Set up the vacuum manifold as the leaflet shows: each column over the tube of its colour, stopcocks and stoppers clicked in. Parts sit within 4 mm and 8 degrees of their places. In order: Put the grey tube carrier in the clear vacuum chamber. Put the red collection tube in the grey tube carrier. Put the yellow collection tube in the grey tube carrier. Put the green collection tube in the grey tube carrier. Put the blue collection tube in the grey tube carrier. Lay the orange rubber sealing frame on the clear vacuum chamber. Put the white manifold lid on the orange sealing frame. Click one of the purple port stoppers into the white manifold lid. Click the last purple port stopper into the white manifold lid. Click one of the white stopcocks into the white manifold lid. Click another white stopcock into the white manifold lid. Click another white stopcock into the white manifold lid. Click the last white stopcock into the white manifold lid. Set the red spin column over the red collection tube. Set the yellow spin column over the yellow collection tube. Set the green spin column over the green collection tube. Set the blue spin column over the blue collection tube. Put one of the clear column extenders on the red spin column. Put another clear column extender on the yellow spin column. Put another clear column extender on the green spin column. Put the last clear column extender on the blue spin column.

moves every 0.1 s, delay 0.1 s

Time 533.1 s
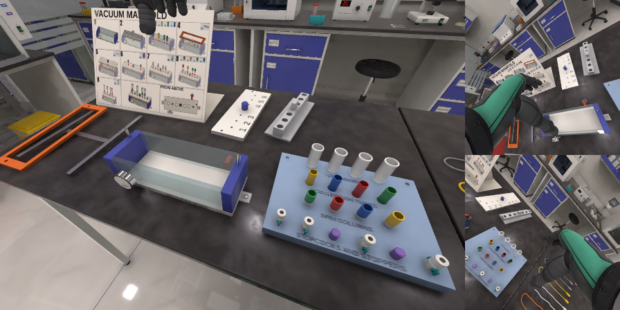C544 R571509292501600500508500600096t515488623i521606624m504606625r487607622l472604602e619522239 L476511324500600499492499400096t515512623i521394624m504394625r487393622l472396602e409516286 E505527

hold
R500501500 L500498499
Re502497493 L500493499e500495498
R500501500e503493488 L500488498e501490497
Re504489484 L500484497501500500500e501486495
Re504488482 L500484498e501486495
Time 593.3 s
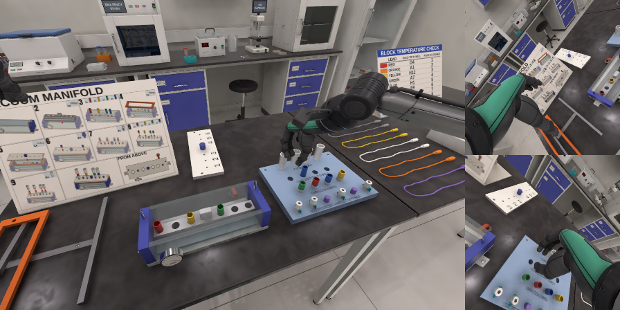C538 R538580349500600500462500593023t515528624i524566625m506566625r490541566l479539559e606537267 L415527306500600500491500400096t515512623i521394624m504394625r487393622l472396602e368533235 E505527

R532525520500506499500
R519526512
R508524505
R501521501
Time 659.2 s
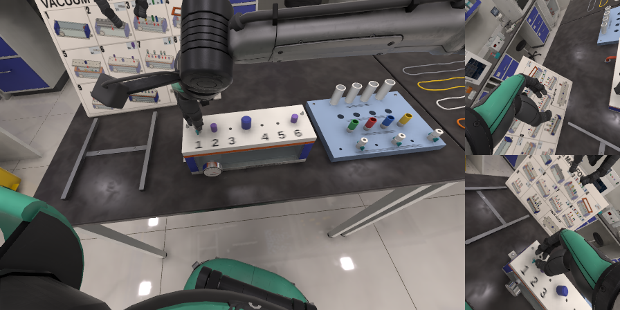C555 R474572318498600502454498589005t515536624i525556626m506554625r490543556l478541551e570518279 L444538358500600500440500420036t515479624i524428625m507427625r490460566l478461559e380521279 E517546

R501508500
R500511500
R500513500t502513496i497491496
R500512500t502515496m500495498
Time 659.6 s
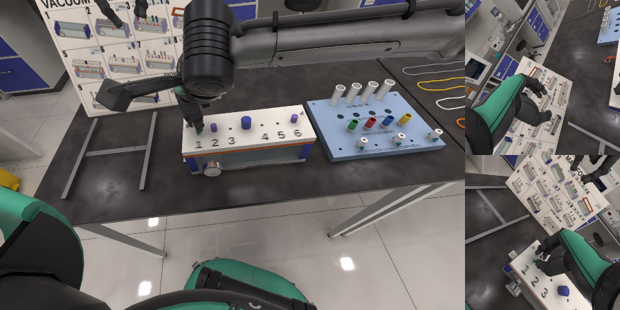C555 R473573318498600502454497589004t515535624i525556626m506554625r490543556l478541551e570519279 L444538358500600500440500420036t515479624i524428625m507427625r490460566l478461559e380521279 E517546

Rt502516495i497490496
Ri498491497m500494498
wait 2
R500503499
R500498499
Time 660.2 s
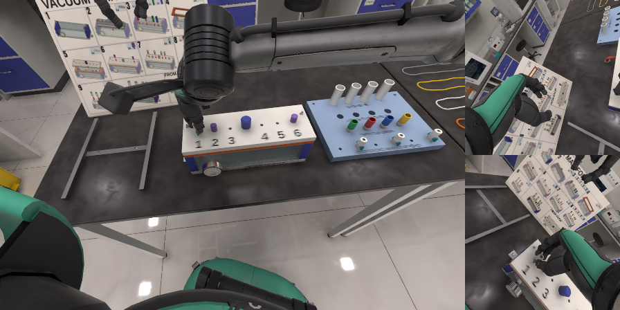C555 R473574318497600503454497589004t515535624i525555626m506553624r490543556l478541551e570519280 L444538358500600500440500420036t515479624i524428625m507427625r490460566l478461559e380521279 E517546

R500497500e500495499
hold
Rt501512497i498493498m500496498
Ri498493497
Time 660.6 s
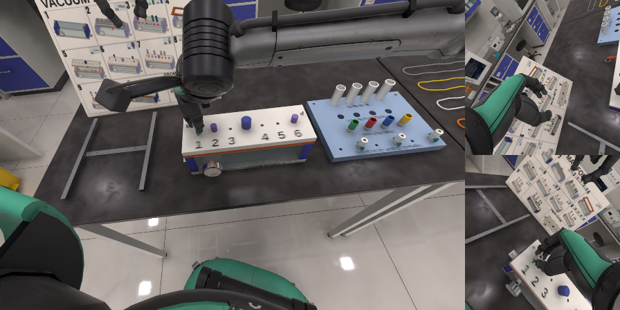C556 R474573318498600502454498589004t515535624i525556626m506554625r490543556l478541551e570518279 L444538358500600500440500420036t515479624i524428625m507427625r490460566l478461559e380521278 E517546

Rt501509497i498494498m500497498
R500500500t500503499i499498499m500499499
R500501499t500500499i500501500m499500500
Rt500499500i500501500m500501500
Rt500499500i500502500m500502500
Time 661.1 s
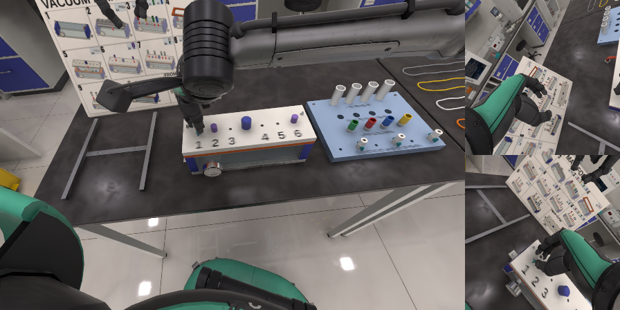C555 R474573318498600502454497589007t515534625i525557626m506555625r490543556l478541551e570518279 L444538358500600500440500420036t515479624i524428625m507427625r490460566l478461559e380521279 E517546

R500500500t500498500i500502500m500502500
Rt500495500i500507500m500508500r500499501l500499501
Rt500494500i499509499m500511500r500497503
R500498500t500497500i499506499m500508500r500498506l501498505
R501486499i499502500m500503501l501499504
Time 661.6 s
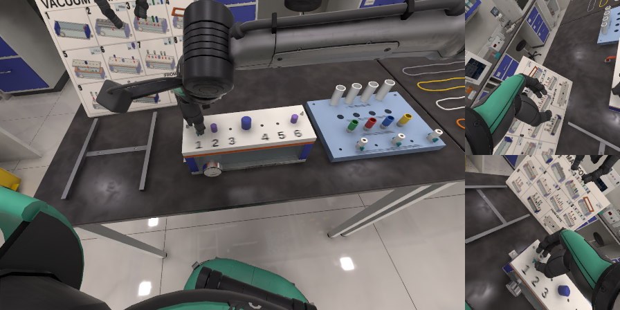C555 R474573318498600502454498589019t515529625i525564626m506563625r490541557l478541552e570518279 L444538358500600500440500420036t515479624i524428625m507427625r490460566l478461559e380521279 E517546

R503474499r500500503
R515471499i500499500m500499500r500500502l500500502
R529477500r500500502
R543486500499499500500r500500502l500500502e537496483
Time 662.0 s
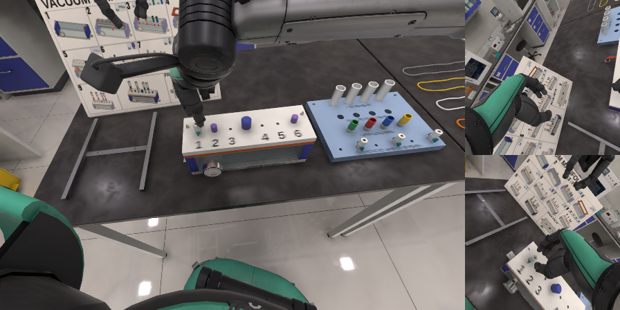C555 R476565318498600502454497589023t515528624i524566626m506566626r490540562l478539556e572516278 L444538358500600500440500420036t515479624i524428625m507427625r490460566l478461559e380521279 E517546

R552493500r500500502e543500478
R556499500499499500500r500500502l501500502e545505474
R556502500499499499500r500500502e544508471
R556505500499499499500e542510468
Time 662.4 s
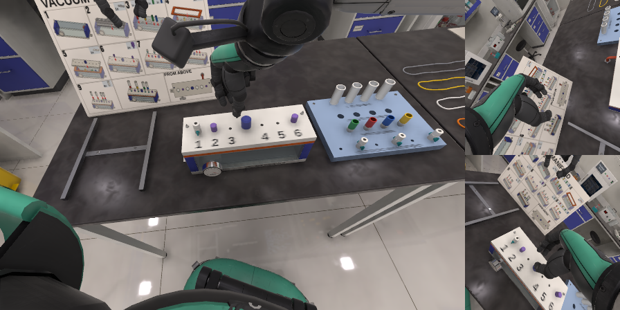C556 R495561318498600502453498588022t515528624i524565625m506565625r490540565l478539558e589515269 L444538358500600500440500420036t515479624i524428625m507427625r490460566l478461559e380521278 E517546

R555507500499498499500l500500501e539512466
R555509500e534511465
R555510500
R555512500499499499500
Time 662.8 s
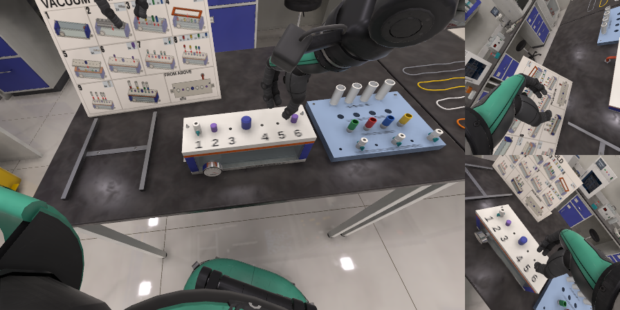C555 R518564318499600501452498587022t515528624i524565625m506565625r490540566l479539559e605520255 L444538358500600500440500420036t515479624i524428625m507427625r490460566l478461559e380521279 E517546

R555513500
R554514500499499500500
R553516500499499500500
R552518500499498499500e514508466
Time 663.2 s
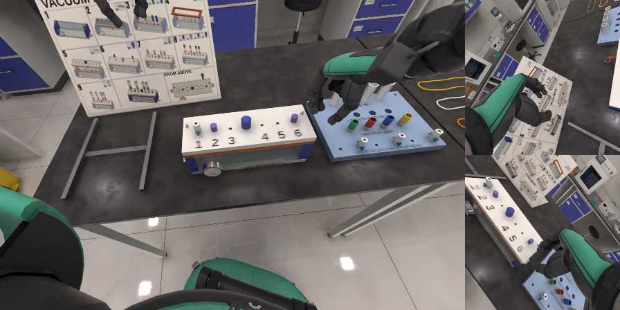C555 R540569318499600501451499587022t515528624i524565625m506565625r490540566l479539560e615526240 L444538358500600500440500420036t515479624i524428625m507427625r490460566l478461559e380521279 E517546

R551521500
R546524500
R539528499
R524526500500499500500
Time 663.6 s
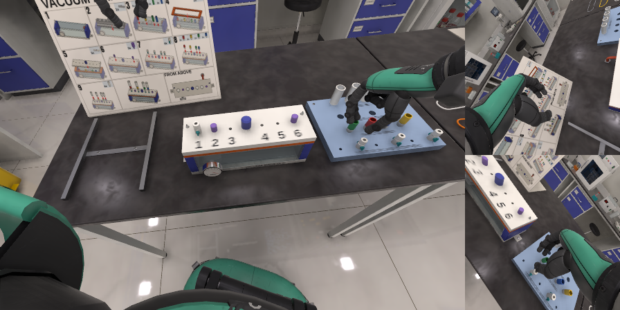C555 R560578318500600500449500586022t515528624i524565625m506565625r490540566l479539560e620530228 L444538358500600500440500420036t515479624i524428625m507427625r490460566l478461559e380521279 E517546

R511523500
R503521500
R500518499
R499511499
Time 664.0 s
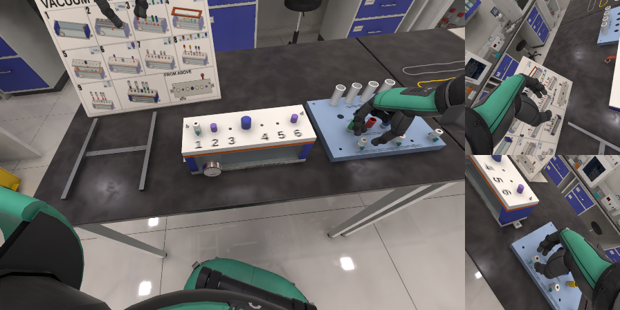C555 R567588318500600500448500586022t515528624i524565625m506565625r490540566l479539560e620533225 L444538358500600500440500420036t515479624i524428625m507427625r490460566l478461559e380521279 E517546

R500504500
hold
hold
Rt500503500i500497500m500497500
